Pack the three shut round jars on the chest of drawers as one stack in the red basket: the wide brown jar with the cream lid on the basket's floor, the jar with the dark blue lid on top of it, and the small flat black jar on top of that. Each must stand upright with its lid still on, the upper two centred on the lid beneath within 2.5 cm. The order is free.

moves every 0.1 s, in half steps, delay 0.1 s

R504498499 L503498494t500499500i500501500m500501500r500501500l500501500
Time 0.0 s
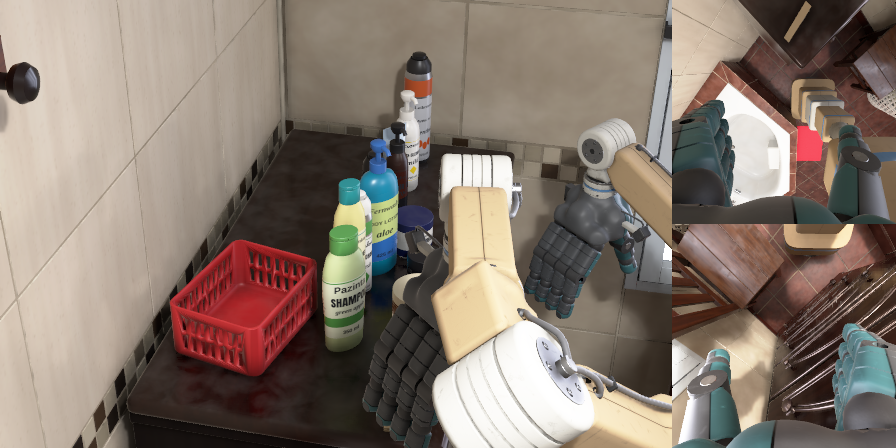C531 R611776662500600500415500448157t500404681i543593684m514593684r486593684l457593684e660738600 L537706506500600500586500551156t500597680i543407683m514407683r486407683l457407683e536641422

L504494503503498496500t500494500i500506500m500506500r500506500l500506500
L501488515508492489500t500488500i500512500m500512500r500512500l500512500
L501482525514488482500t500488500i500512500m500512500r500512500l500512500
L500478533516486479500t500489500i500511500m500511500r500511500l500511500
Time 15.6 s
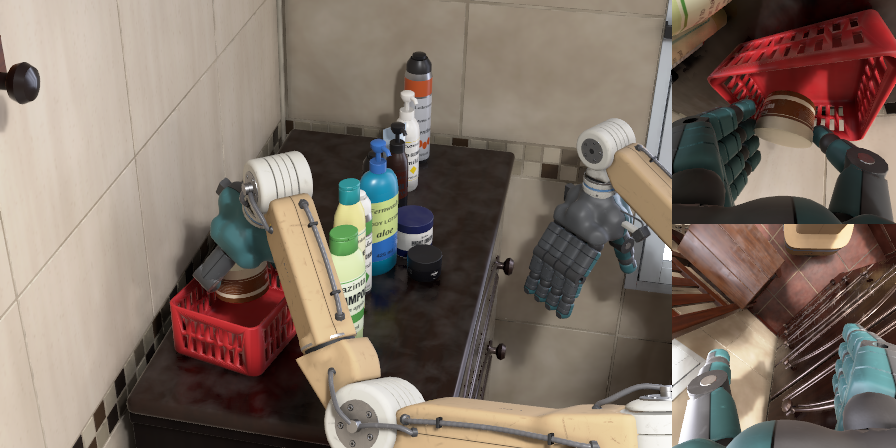C531 R611776662500600500415500448157t500404681i543593684m514593684r486593684l457593684e661739600 L464723603473579556433526431076t500553680i543450683m514450683r486450683l457450683e514722507

L504496499
L504500501
L504502503
L506504503
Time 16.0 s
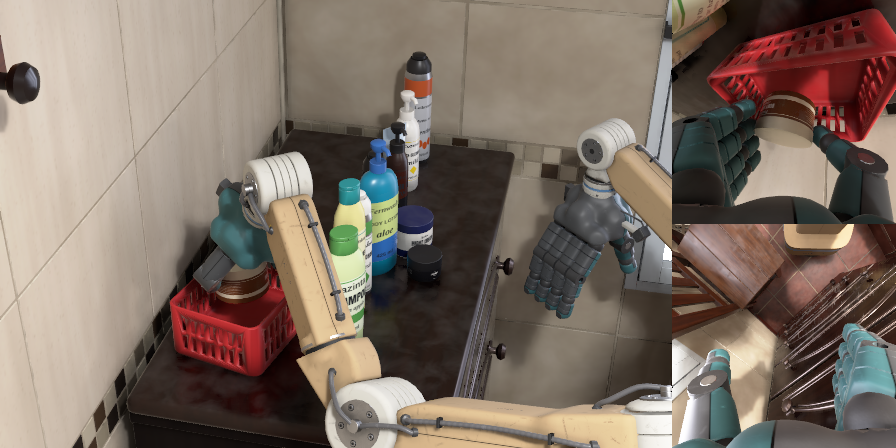C531 R611777662500600500415500448157t500404681i543593684m514593684r486593684l457593684e661739600 L464724604473579556433526431076t500553680i543450683m514450683r486450683l457450683e514722507

L506504503500500500500
L504504503
L504504503
L504504503
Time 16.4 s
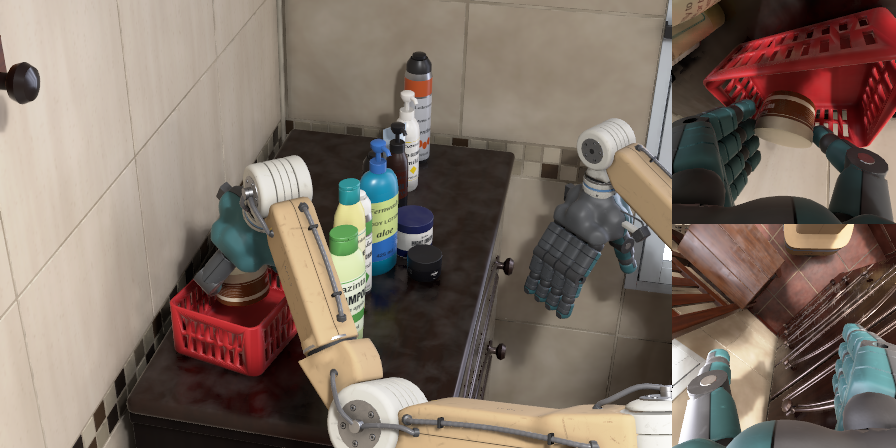C531 R611777662500600500415500448157t500404681i543593684m514593684r486593684l457593684e661739600 L464726605473579555433526431076t500553680i543450683m514450683r486450683l457450683e515723508

L504502503
L504502503
L506504501
L506506499
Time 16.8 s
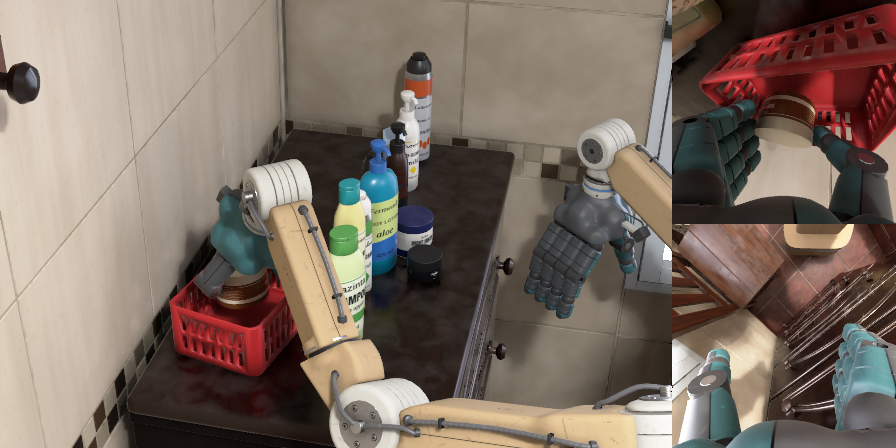C531 R611777662500600500415500448157t500404681i543593684m514593684r486593684l457593684e661739600 L464729606473579556433526431076t500553680i543450683m514450683r486450683l457450683e515724508

L504506499
L505504497
L505504497
L505504497
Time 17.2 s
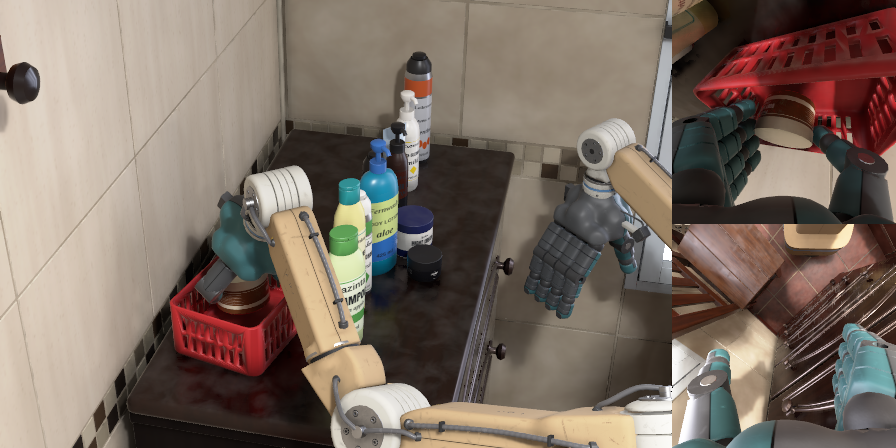C531 R611777662500600500415500448157t500404681i543593684m514593684r486593684l457593684e661739600 L464731606473579556433526431076t500553680i543450683m514450683r486450683l457450683e516725508

L505506497
L505506497
L504506499
L504504499
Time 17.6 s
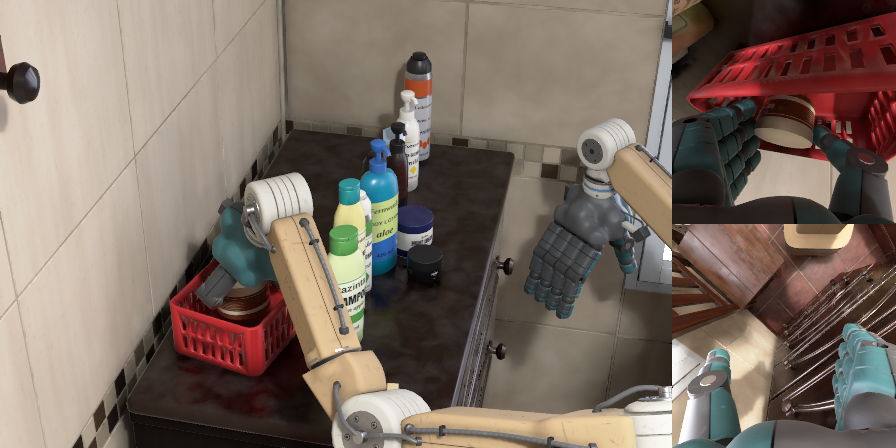C531 R611777662500600500415500448157t500404681i543593684m514593684r486593684l457593684e661739600 L464733606473579556433526431076t500553680i543450683m514450683r486450683l457450683e516727507

L505504497
L505504497
L503506496
L503506496
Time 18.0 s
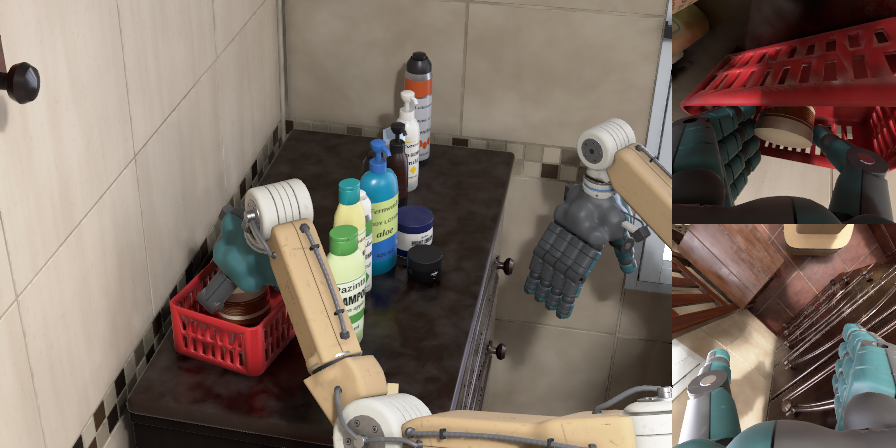C531 R611777662500600500415500448157t500404681i543593684m514593684r486593684l457593684e661739600 L464736607473579556433526431076t500553680i543450683m514450683r486450683l457450683e516728507

L505506497
L505504497
L505504497
L504508499
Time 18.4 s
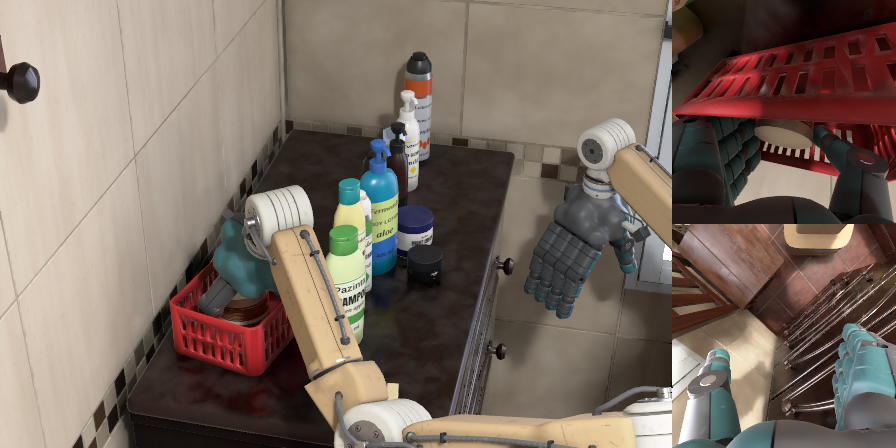C531 R611777662500600500415500448157t500404681i543593684m514593684r486593684l457593684e661739600 L464738606473579556433526431076t500553680i543450683m514450683r486450683l457450683e517730506

L504510499
L504496499
R502498498 L502494498
hold
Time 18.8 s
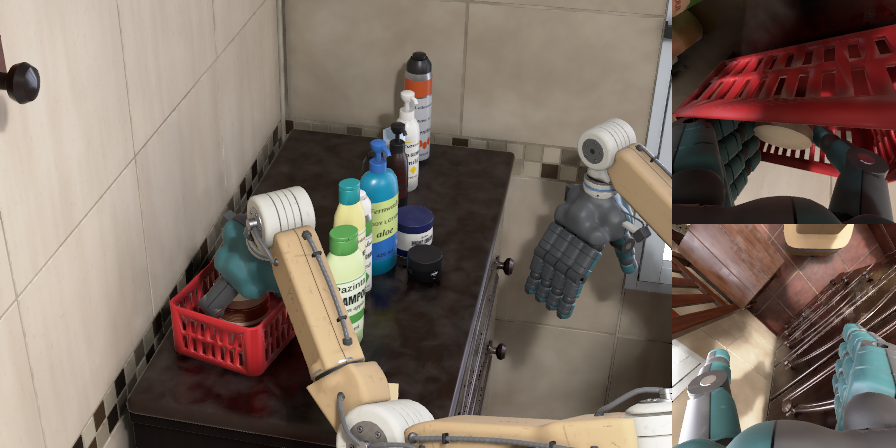C531 R611777662500600500415500448157t500404681i543593684m514593684r486593684l457593684e661738600 L464738606473579555433526431076t500553680i543450683m514450683r486450683l457450683e517730506

L505496497
hold
hold
Lt500488499i500506500m500506500r500506500l500506500
Lt500497500i500501500m500501500r500501500l500501500
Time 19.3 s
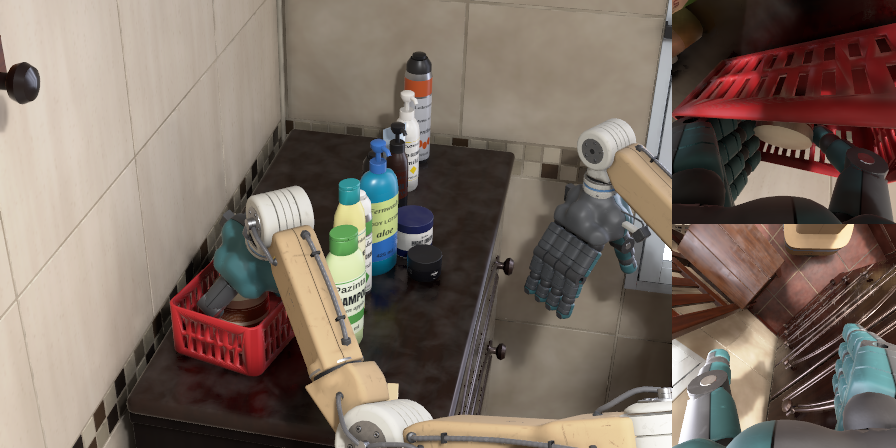C531 R611777662500600500415500448157t500404681i543593684m514593684r486593684l457593684e661739600 L464738606473579556433526431076t500553680i543450683m514450683r486450683l457450683e517730506

Lt500501500i500499500m500499500r500499500l500499500
Lt500502500i500499500m500499500r500499500l500499500
L502496498t500502500i500498500m500498500r500498500l500498500
Lt500502500i500497500m500497500r500498500l500498500
Lt500506500i500495500m500494500r500495500l500495500
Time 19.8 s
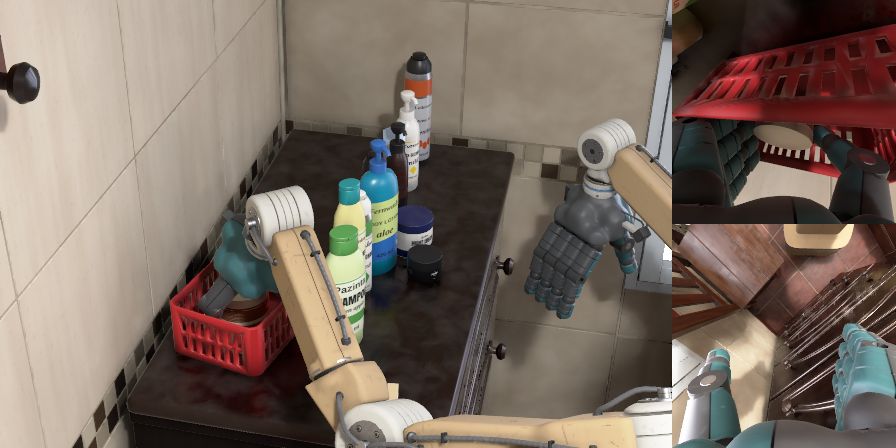C531 R611777662500600500415500448157t500404681i543593684m514593684r486593684l457593684e661739600 L464738606473579555433526431081t500555680i543448684m514448684r486448684l457448684e517730506

Lm500494500
hold
Lt500502501m500498500
hold
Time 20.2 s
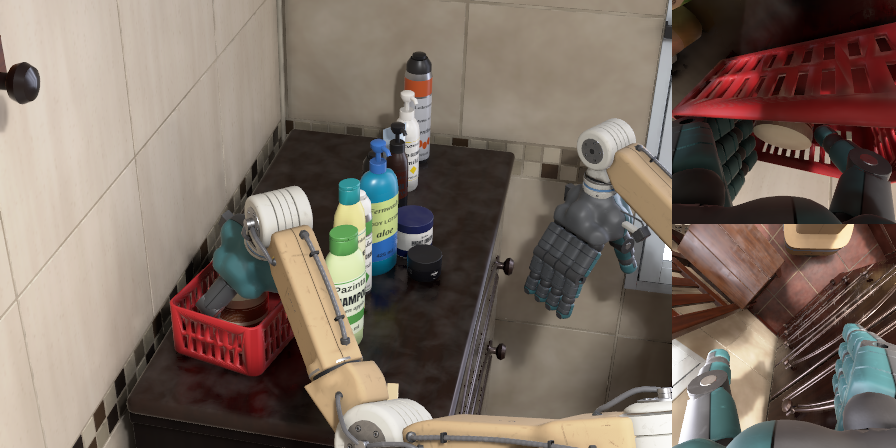C531 R611777662500600500415500448157t500404681i543593684m514593684r486593684l457593684e661739600 L464738606473579556433526431091t500560680i543443684m514443684r486443684l457443684e517730506

Lm500499500
Lm500499500
Lm500499500
Lm500499500
L504490499m500499500
L504472499m500499500
L507450497m500499500
L507428497m500499500
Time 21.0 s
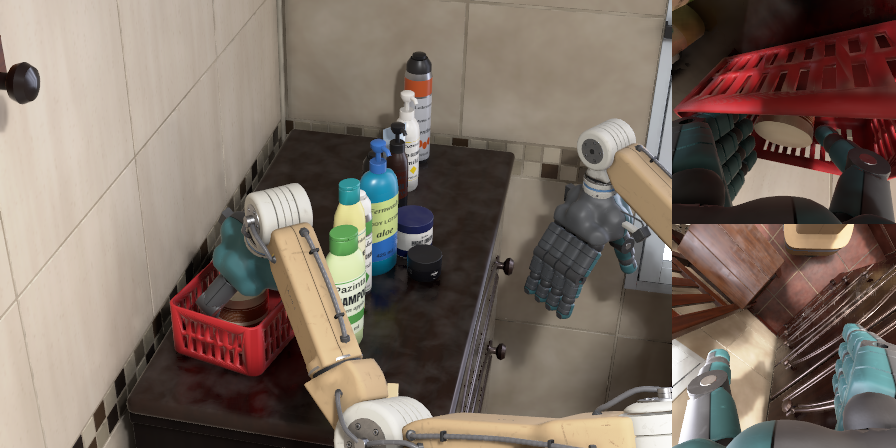C531 R611777662500600500415500448157t500404681i543593684m514593684r486593684l457593684e661739600 L464736607473579556433526431091t500560681i543443684m514443684r486443684l457443684e516728507

L511412498498500500500m500499500
L522402500496498497500m500499500
L533398507497494495500m500499500
L543398519495492495500m500499500
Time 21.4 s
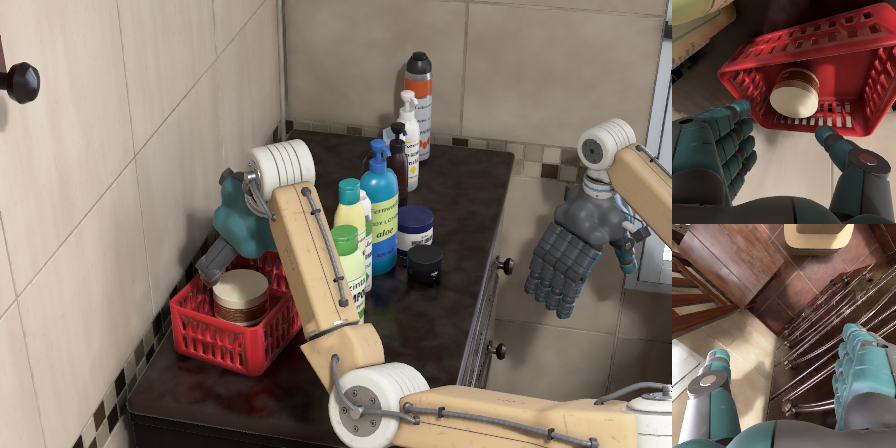C531 R611777662500600500415500448157t500404681i543593684m514593684r486593684l457593684e661739600 L466718606474580555433526430091t500560681i543443684m514443684r486443684l457443684e515717512

L551404528493492493500m500499500
L558410536493492493500m500499500
L562414537493492495500
L568420536493490495500
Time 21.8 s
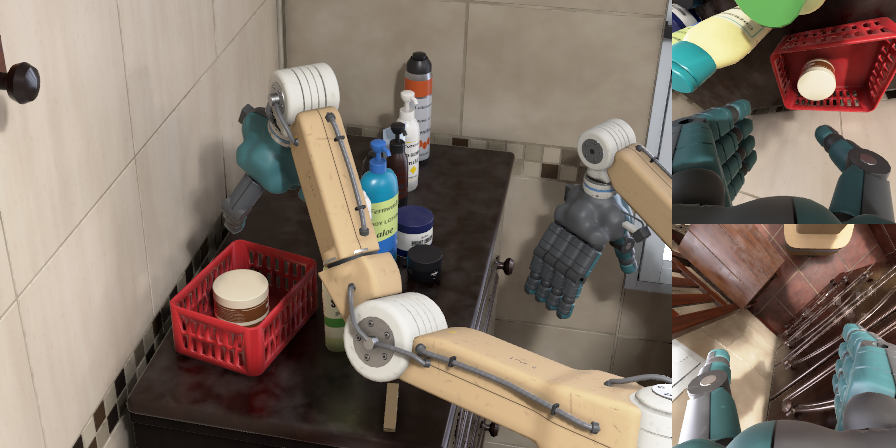C531 R611777662500600500415500448157t500404681i543593684m514593684r486593684l457593684e661739600 L476698612475583550439526425091t500560681i543443684m514443684r486443684l457443684e521700524

L576428537493490496500t500501500i500499500r500499500l500499500
L584438539492490498500
L592450538492492498500t500502500i500498500m500498500r500498500l500498500
L597466537492492500500
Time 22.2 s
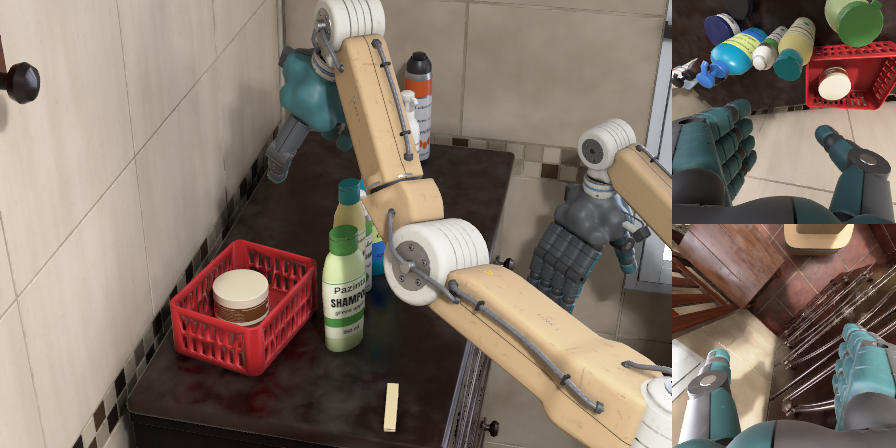C531 R611777662500600500415500448157t500404681i543593684m514593684r486593684l457593684e661739600 L491683621475587542446523419091t500560681i543443684m514443684r486443684l457443684e534681536

L599484536494492501500t500502500i500498500m500498500r500498500l500498500
L599502534493492503500i500498500m500498500r500498500l500498500
L595520533493492505500
L592538532493494507500
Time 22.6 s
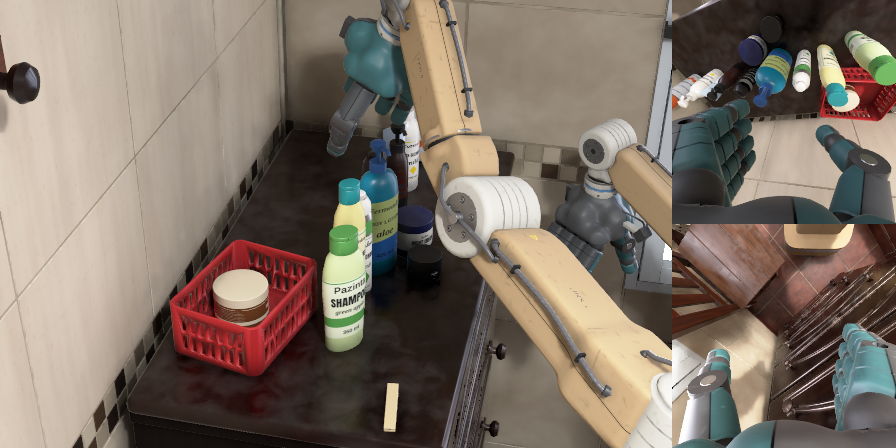C531 R611777662500600500415500448157t500404681i543593684m514593684r486593684l457593684e661739600 L515680632471590534452517414095t500562681i543441684m514441684r486441684l457441684e554673546

L584554529494496509500
L575568525496496509500
L565576523496496507500
L553578521496498507500
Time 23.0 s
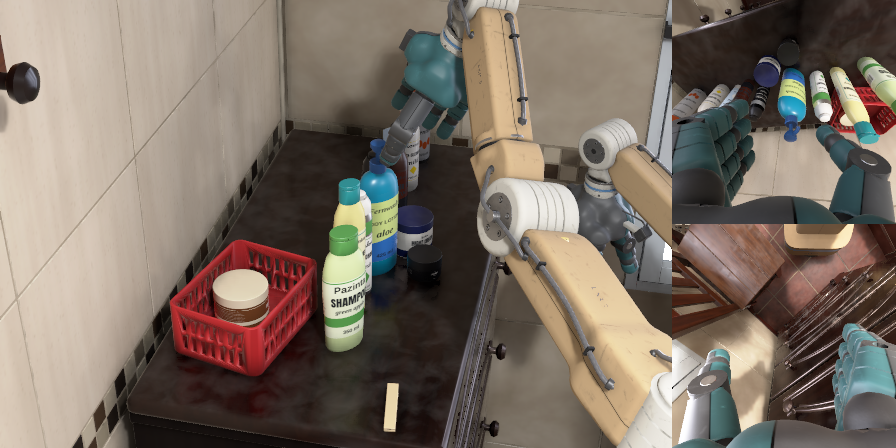C531 R611777662500600500415500448157t500404681i543593684m514593684r486593684l457593684e661739600 L531691639465589529454510412095t500562681i543441684m514441684r486441684l457441684e563680551

L543576519498500510500
L534574515498500508500
L526566511499500506500
L519558508499500506500
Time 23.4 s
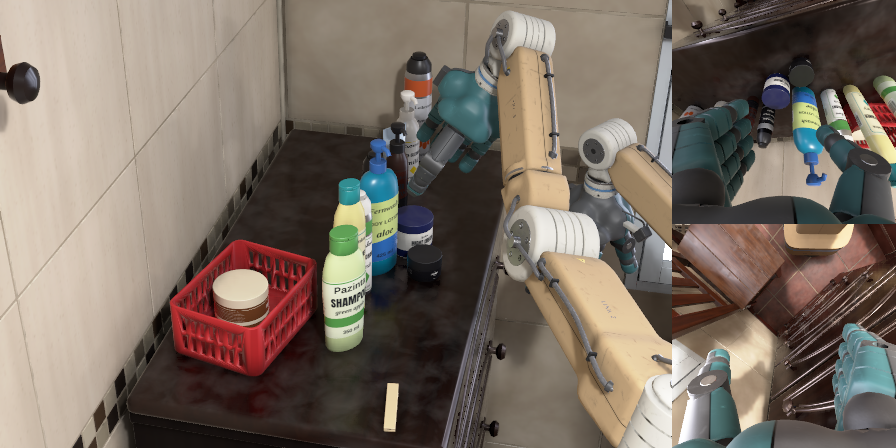C531 R611777662500600500415500448157t500404681i543593684m514593684r486593684l457593684e661739600 L541708645459587526455505411095t500562681i543441684m514441684r486441684l457441684e571692554

L511550506499500506500
L504542503
L500530498
L499514494
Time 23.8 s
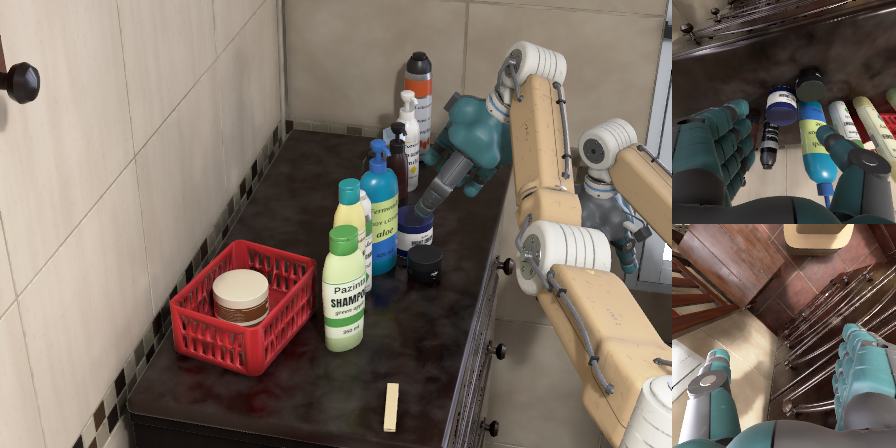C531 R611777662500600500415500448157t500404681i543593684m514593684r486593684l457593684e661739600 L544721649455586524456502410095t500562681i543441684m514441684r486441684l457441684e575699555

hold
hold
hold
L496514497502500502500
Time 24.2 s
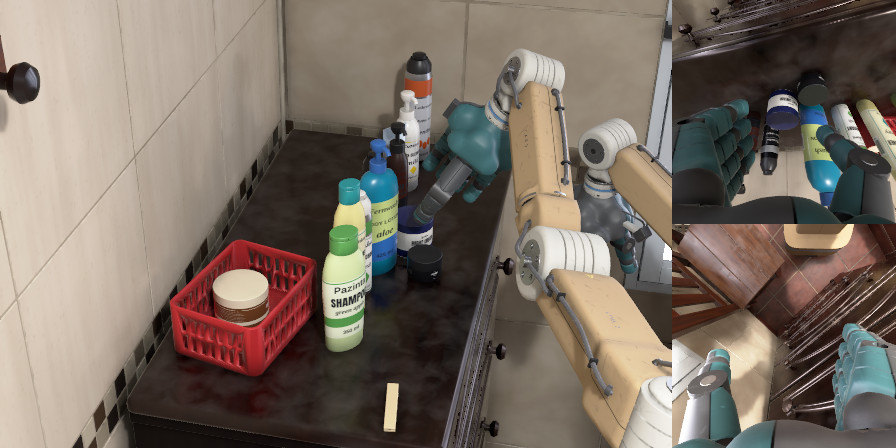C531 R611777662500600500415500448157t500404681i543593684m514593684r486593684l457593684e661739600 L544722649455586525456503410095t500562681i543441684m514441684r486441684l457441684e575700555

L489532502503498507500
L487542504503496507500
L487542502503498505500
L486538497
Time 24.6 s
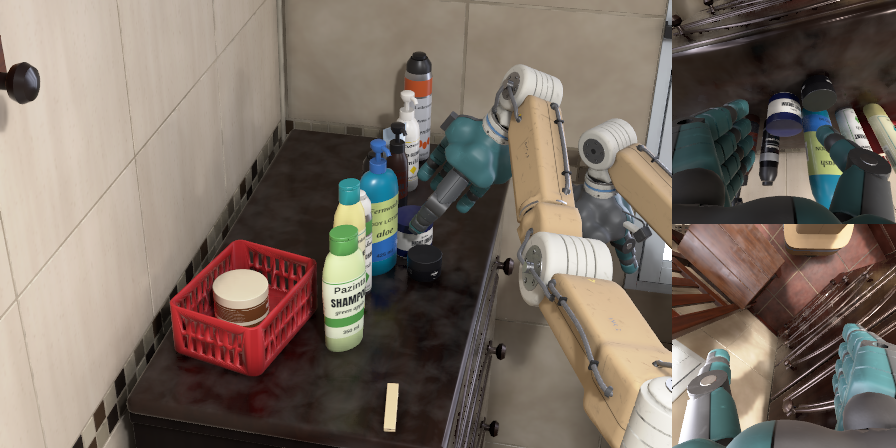C531 R611777662500600500415500448157t500404681i543593684m514593684r486593684l457593684e661739600 L541731652451584525458502409095t500562681i543441684m514441684r486441684l457441684e576703555

L487532495
L487526495
L491522494
L496510491
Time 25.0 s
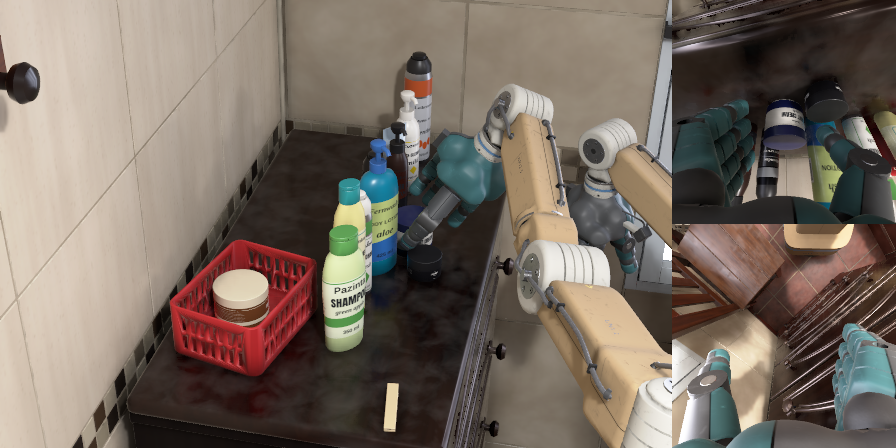C531 R611777662500600500415500448157t500404681i543593684m514593684r486593684l457593684e661739600 L539737653451584525458502409095t500562681i543441684m514441684r486441684l457441684e576705555

hold
hold
Lt500498500i500503500m500503500r500503500l500503500
Lt500493500i500508500m500508500r500508500l500508500
Lt500489500i500512500m500512500r500512500l500512500
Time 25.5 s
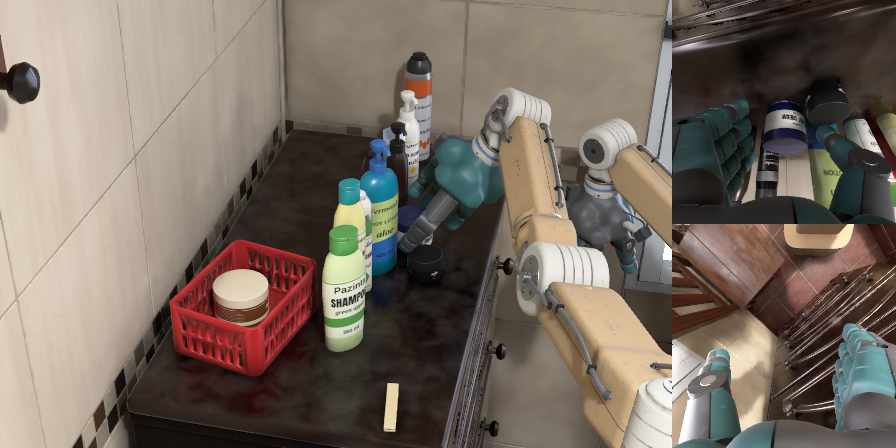C531 R611777662500600500415500448157t500404681i543593684m514593684r486593684l457593684e661739600 L538738653451584525457503410095t500562681i543441684m514441684r486441684l457441684e575705554

Lt500489500i500512500m500512500r500512500l500512500
Lt500489500i500512500m500512500r500512500l500512500
Lt500489500i500512500m500512500r500512500l500512500
Lt500488500i500512500m500512500r500512500l500512500
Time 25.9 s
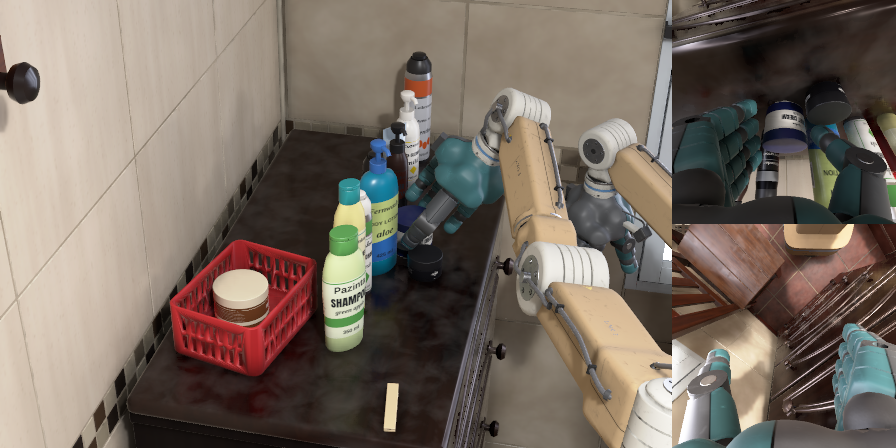C531 R611777662500600500415500448157t500404681i543593684m514593684r486593684l457593684e661739600 L538738653451584525457503410070t500551681i543455684m514455684r486455684l457455684e575705554

Lt500488500i500505500m500505500r500500499l500505500
Lt500501500i500505500m500505500r500497500l500505500
Lt500496498i500502499m500502499r500502499l500502499
Lt500489498i500506499m500506499r500506499l500506499
Lt500481496i500508498m500508498r500508498l500508498
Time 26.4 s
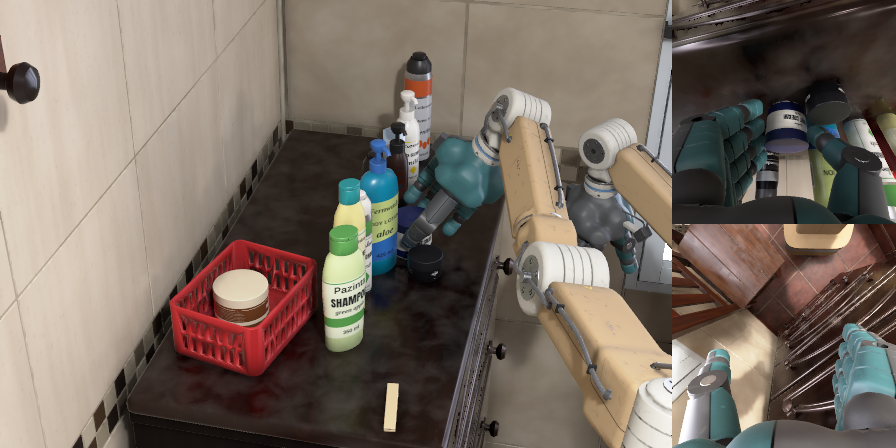C531 R611777662500600500415500448157t500404681i543593684m514593684r486593684l457593684e661739600 L538738653451584525457503410061t500548681i543461684m514461684r486461684l457461684e575705554

Lt500480496i500508499m500508499l500508499
Lr500508498
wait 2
L502472488
L505446487
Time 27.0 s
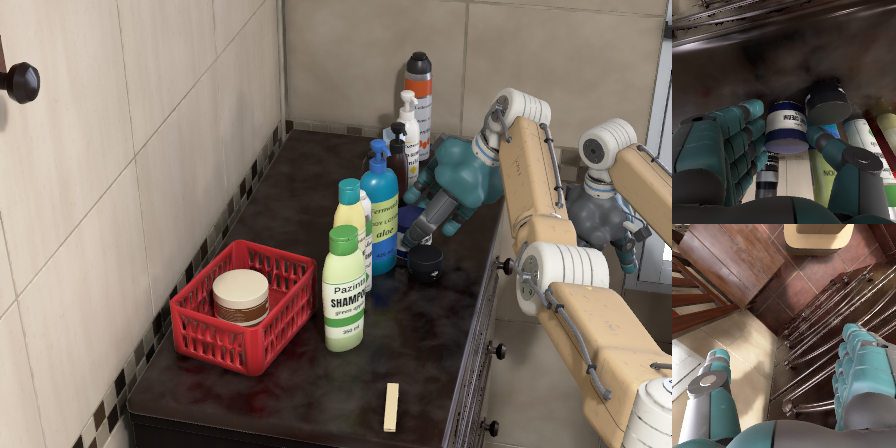C531 R611777662500600500415500448157t500404681i543593684m514593684r486593684l457593684e661739600 L538738653451584525457503410059t500546680i543461684m514461684r486461684l457461684e575705554

L509422483502502500500
L514412480504506499500
L520404480506514499500
L525400476508522500500
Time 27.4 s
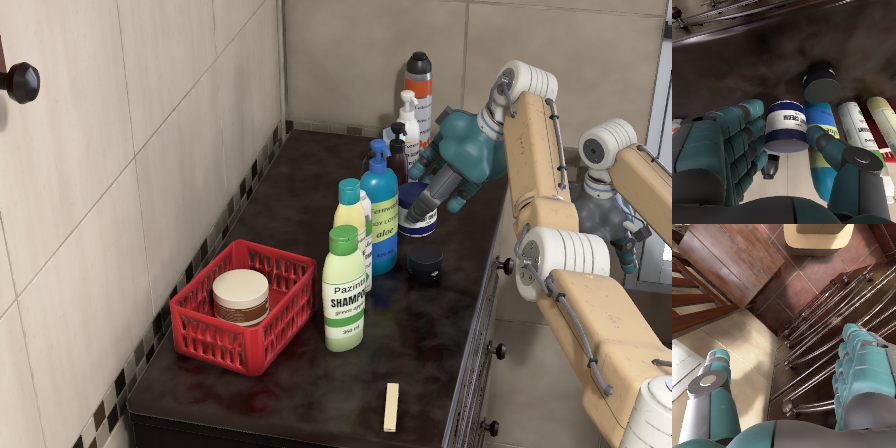C531 R611777662500600500415500448157t500404681i543593684m514593684r486593684l457593684e661739600 L540724652452583528455504411059t500546680i543461684m514461684r486461684l457461684e575700555

L523398474510526500500
L521398474513528498500
L515400474511532498500
L507400473511532498500
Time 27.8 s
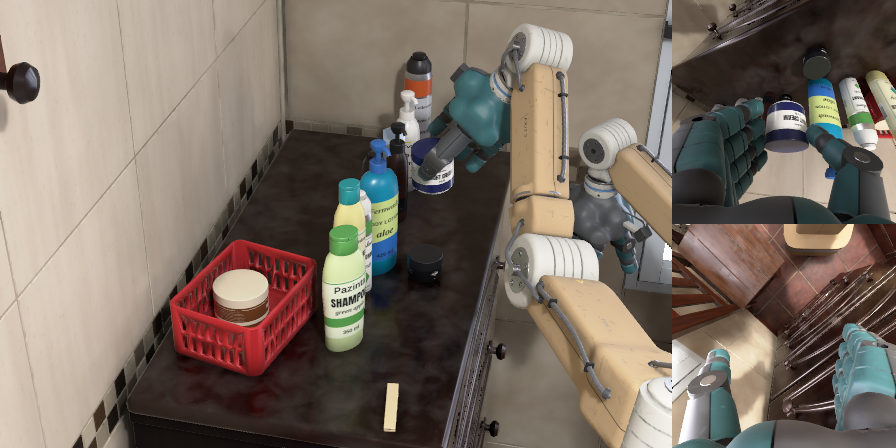C531 R611777662500600500415500448157t500404681i543593684m514593684r486593684l457593684e661739600 L546702648459581543439512422059t500546680i543461684m514461684r486461684l457461684e571702554

L498402471511534498500
L483406470509534498500
L464412466505534497500
L446416463505534497500
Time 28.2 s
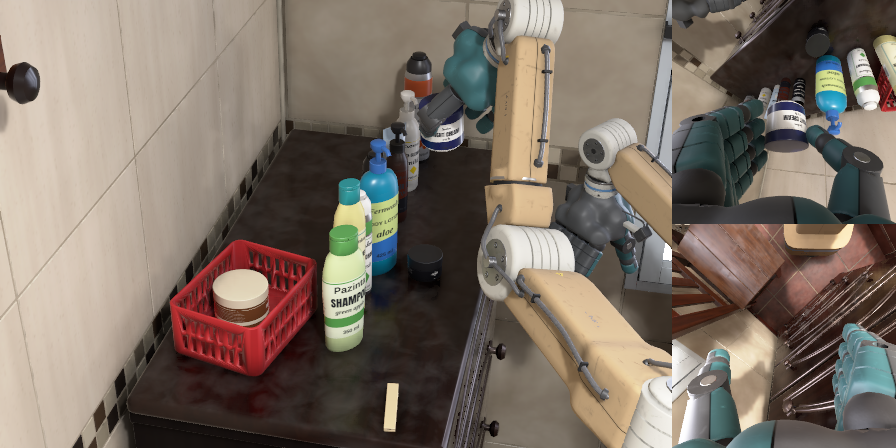C531 R611777662500600500415500448157t500404681i543593684m514593684r486593684l457593684e661739600 L546681643473577558421517441059t500546680i543461684m514461684r486461684l457461684e560695552

L426432461503530496500
L412448460500526498500
L404466461498520498500
L403478463496514499500
